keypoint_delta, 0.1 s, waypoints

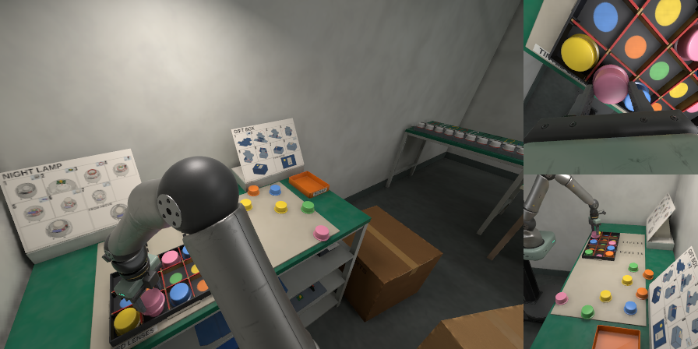R -327 623 345, 0 100 0, 24 0 97, 57. Base. Camera 708, 0 52 86, 100 0 0

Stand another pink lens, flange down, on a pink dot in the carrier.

R500527501502500504501500495 B500500500
